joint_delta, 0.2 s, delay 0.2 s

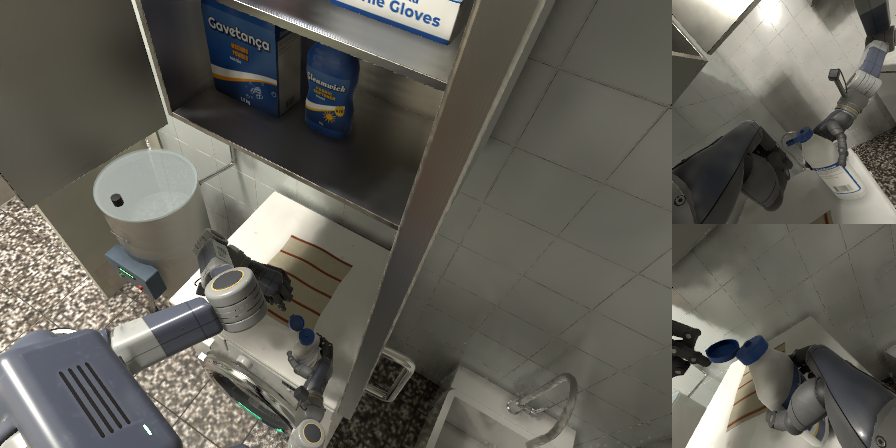R joints 96 30 -140 104 -48 -19 148, 448 -24 116, 40 85 -35, 91 -42 0, 69, tips 15 11 124, 21 95 126, 4 95 125, -13 96 122, -28 93 107. L joints -29 96 123 87 -56 -112 -142, 477 60 214, 6 -53 -85, -10 84 -53, 0, tips 21 -44 80, 17 -48 124, 6 -44 74, -10 -40 66, -22 -39 60. Torso joints 684. Camera 100 -232 1187, 56 26 -79, 51 -86 8

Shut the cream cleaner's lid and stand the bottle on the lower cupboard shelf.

R500501500500500501501485t501528495i499488501m500490500r500495500l500500500 L460505500527519508504500t500500501i500500500m500500500r500500500l500500500
